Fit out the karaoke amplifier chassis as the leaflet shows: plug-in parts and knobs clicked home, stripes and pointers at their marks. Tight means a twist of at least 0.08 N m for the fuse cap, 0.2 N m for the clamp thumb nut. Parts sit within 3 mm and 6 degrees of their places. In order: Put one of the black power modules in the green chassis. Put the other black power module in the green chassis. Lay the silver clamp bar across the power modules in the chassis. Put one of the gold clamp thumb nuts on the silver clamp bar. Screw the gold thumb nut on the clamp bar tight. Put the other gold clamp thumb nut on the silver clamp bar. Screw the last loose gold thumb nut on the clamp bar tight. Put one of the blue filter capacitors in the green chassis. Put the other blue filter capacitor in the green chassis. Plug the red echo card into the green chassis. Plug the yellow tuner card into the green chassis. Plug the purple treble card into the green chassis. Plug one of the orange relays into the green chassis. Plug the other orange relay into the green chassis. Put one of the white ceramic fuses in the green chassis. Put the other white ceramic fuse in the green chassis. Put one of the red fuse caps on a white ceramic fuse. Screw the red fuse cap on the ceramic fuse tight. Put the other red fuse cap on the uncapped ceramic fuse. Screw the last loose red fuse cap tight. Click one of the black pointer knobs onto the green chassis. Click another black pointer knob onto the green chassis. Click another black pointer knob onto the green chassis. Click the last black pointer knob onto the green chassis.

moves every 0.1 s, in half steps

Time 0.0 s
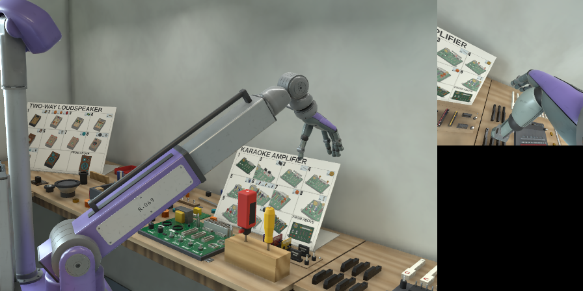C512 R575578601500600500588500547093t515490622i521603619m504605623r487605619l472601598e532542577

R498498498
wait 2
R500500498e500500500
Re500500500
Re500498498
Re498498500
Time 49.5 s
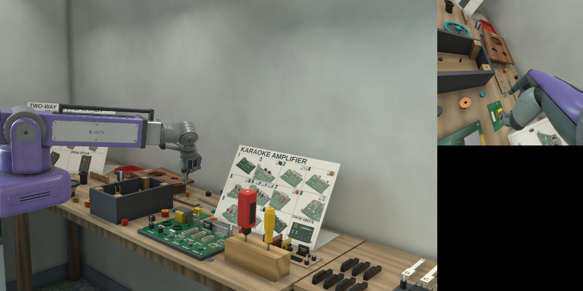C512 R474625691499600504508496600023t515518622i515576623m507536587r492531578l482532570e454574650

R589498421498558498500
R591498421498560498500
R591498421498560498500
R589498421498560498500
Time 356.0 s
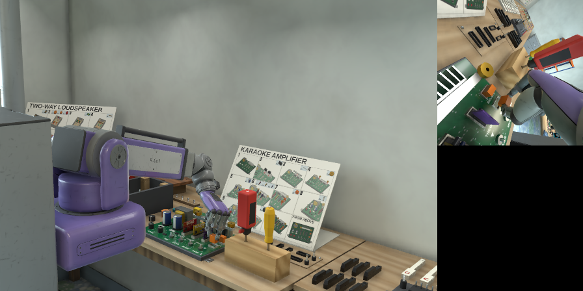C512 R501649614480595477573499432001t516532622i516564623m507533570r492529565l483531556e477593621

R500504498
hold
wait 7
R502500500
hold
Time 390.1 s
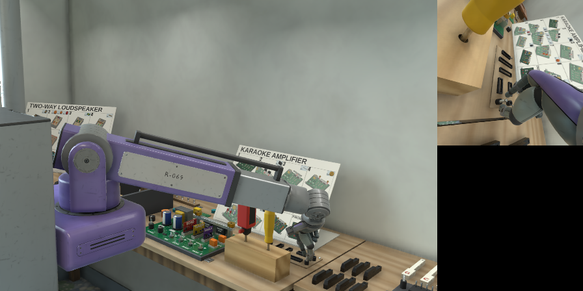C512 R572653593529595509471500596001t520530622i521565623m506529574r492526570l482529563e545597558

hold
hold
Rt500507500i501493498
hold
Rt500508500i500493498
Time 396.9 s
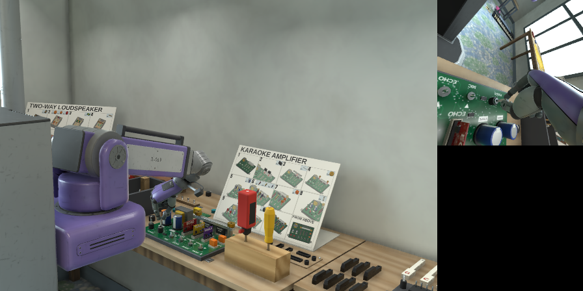C512 R457644642489593535404499471000t520540622i522557621m506529574r492526570l482529563e476590615

R498504500
R498502500
R498502500
hold
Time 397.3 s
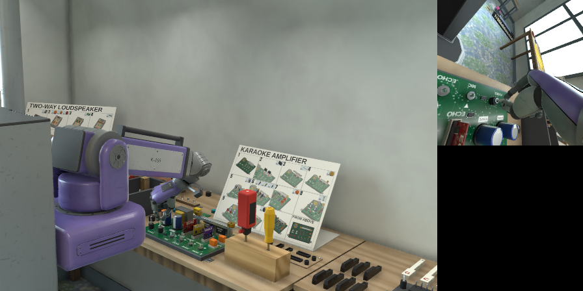C512 R456645643489593535404499471000t520540622i522557621m506529574r492526570l482529563e475590616

R500500498
R502500496
hold
R502500498
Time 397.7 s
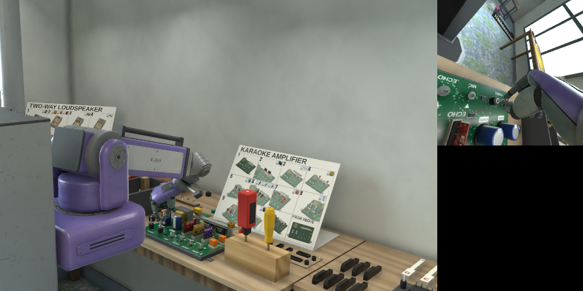C512 R456645643489593535404499471000t520540622i522557621m506529574r492526570l482529563e475591615

hold
hold
hold
hold
R500500498
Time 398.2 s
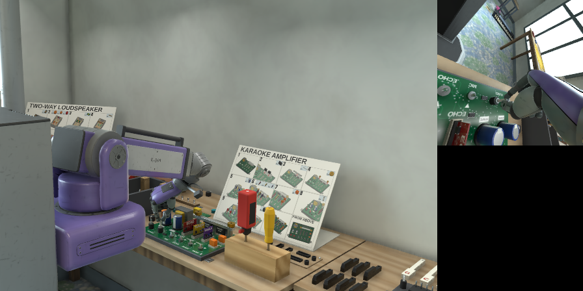C512 R456645643489593535404499471000t520540622i522557621m506529574r492526570l482529563e476591615

R500502498
R500504498
R500504498
R500506498
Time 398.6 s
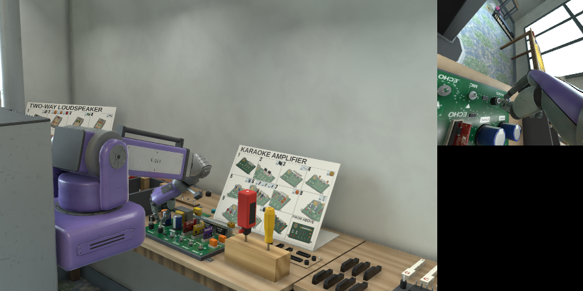C512 R456646643489593535404499471000t520540622i522557621m506529574r492526570l482529563e475592615

R502508498
R502510498
R500510498
R500510498
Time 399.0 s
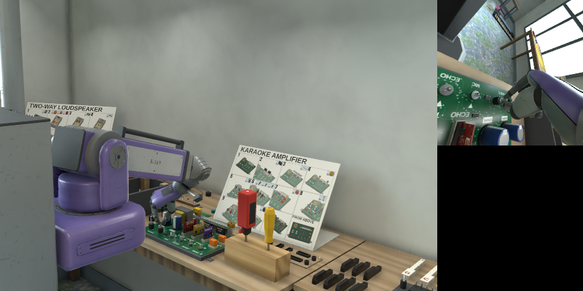C512 R456649643489593535404499471000t520540622i522557621m506529574r492526570l482529563e476593616

hold
R502502498
hold
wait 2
Rt503493500i499503501
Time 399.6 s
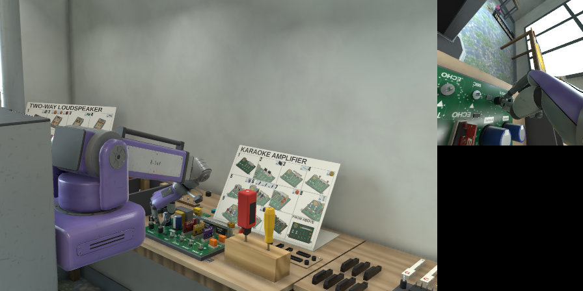C512 R456649643489593535404499471000t520540622i522557621m506529574r492526570l482529563e476594616

Rt506494499
Rt507494499i499503500
Rt501493500i500503501
Rt496496501
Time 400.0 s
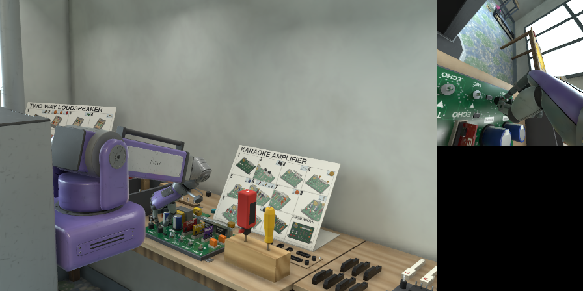C512 R456649643489593535404499471000t526534621i521560622m506529574r492526570l482529563e476594616

Rt494498501i500504501
Ri500502500
Rt498501500i500502500
hold
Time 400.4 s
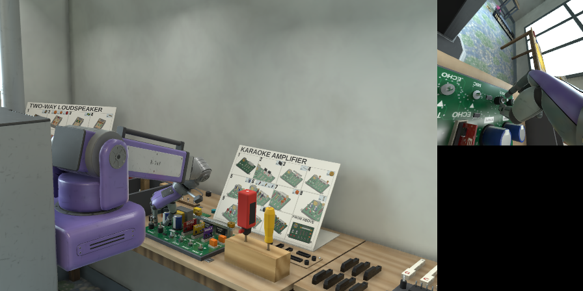C512 R456649643489593535404499471000t521531622i521564623m506529574r492526570l482529563e476594616

Ri500499500
hold
Ri500499500
hold
R500496498i500501500
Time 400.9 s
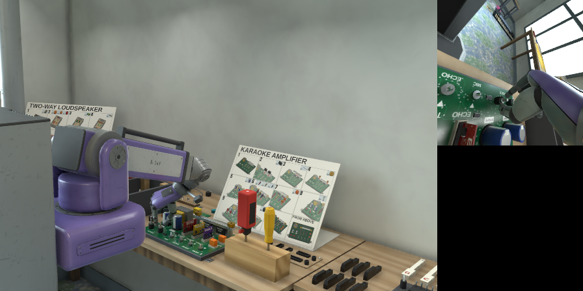C512 R456649643489593535404499471000t521532622i521563623m506529574r492526570l482529563e476594616

R500490498
R502476502500502500500
R506456506500508500500
R519446523500520500500
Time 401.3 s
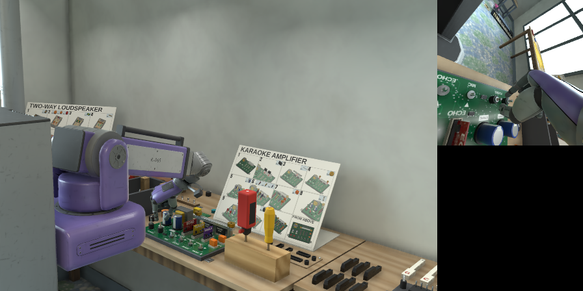C512 R457643644490593535403499474000t521532622i521564623m506529574r492526570l482529563e476590616

R538450547500534500500i500499500
R556464570500544500500
R565480580502548500500i500499500
R567490582502546500500i500501500
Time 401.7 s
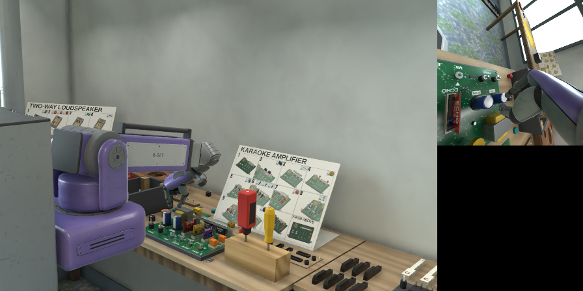C512 R469637658501593536400499504000t521532622i521563623m506529574r492526570l482529563e482584620

R563496578502544500500i500501500
R548498560502534500500
R525498529502518500500
hold
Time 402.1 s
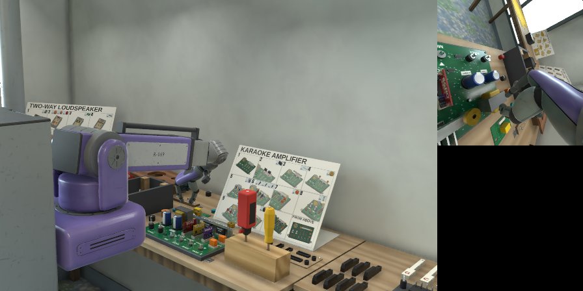C512 R477637668507593535403499522000t521532622i521564623m506529574r492526570l482529563e488585626

hold
hold
Rt499499501i500502501m500500501
Rt498490502i501512501m500504514
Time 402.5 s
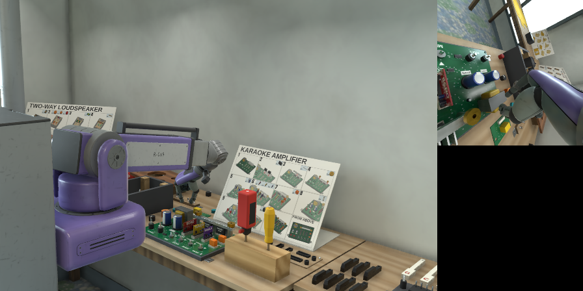C512 R477637668507593536403499523001t520531623i521566623m506529575r492526570l482529563e488585626

Rt497476503i502525500m499524538r500501501l501501502
Rt496465500i502529498m500551546r500502504
Rt496468497i502527495m501568532r499504507l500503505
Rm501547513
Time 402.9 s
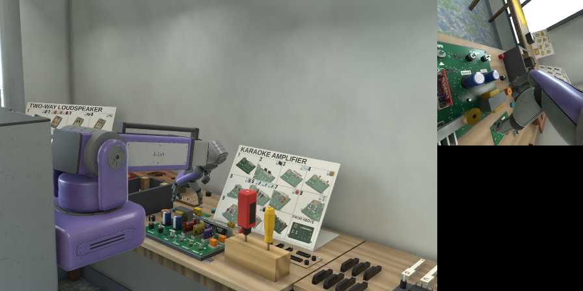C512 R477637668507593536403499523071t516499624i523595622m505575622r492528574l483530565e488585626

Rt499491498m501530501l500501503
Ri500503499r500501501l500501502
Rr500501501l500501502
R498496512500508500500t500504500i500497501m500495499l500501502
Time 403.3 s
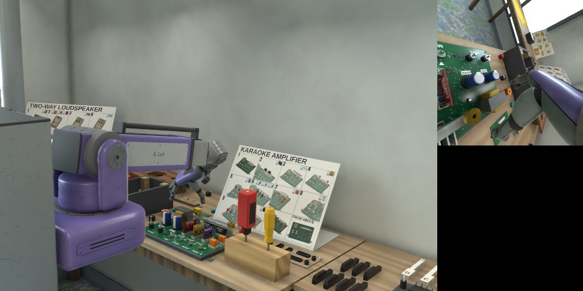C512 R477637668507593536403499523093t515490622i524603619m506604623r491531578l482532569e488585626

R491494536498522500500t500508500i500493502m500490500l500501502
R482494563494538502500t500511500i500490503m500489500
R477496587492550504500t500511500i500490503m500490500
R476498601492560504500t500511500i500492502m500490500
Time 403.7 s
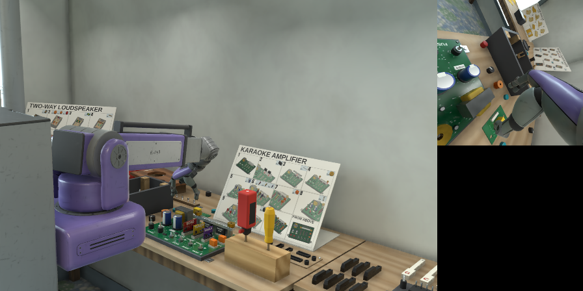C512 R474636682515595528413499549074t515502622i524592622m506591623r491531579l482532570e482584633

R480498605492566506500t500511500i500491501m500489500
R486496604494568508500t500509500i500491501m500489500
R496496598496568508500t500507500i500489500m500489500
R507496592496568508500t500506500i500490500m500489500
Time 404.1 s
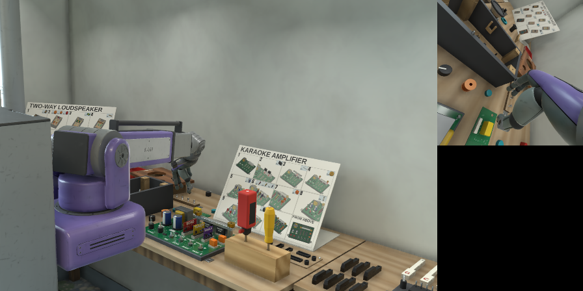C512 R472636702520597513444500583051t515513622i524580623m506577623r491531579l482532570e473583649

R517496583498568508500t500506500i500492500m500494500
R531496575498568508500t500506500i500496500m500496500
R544496566500568510500t500507500i500495500
R556496556500568510500t500497499m500497499r500500499
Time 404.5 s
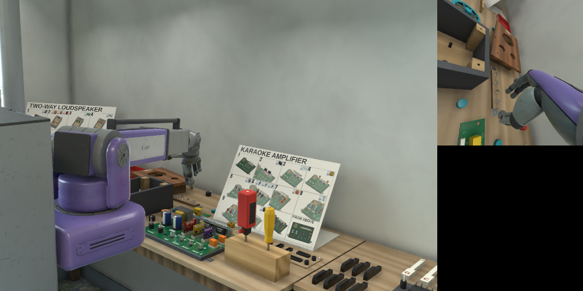C512 R479636716516599502488500599037t515521622i524573623m506572623r491531579l482532570e470583663

R566498546502568510500t500504498i500493499m500495498r500499497l501500499
R579498539502568508500t499502500i500499500m501500500r500500499l500500501
R591498531504570508500t499501501m500502501l500500501
R601498524504568508500t500501501
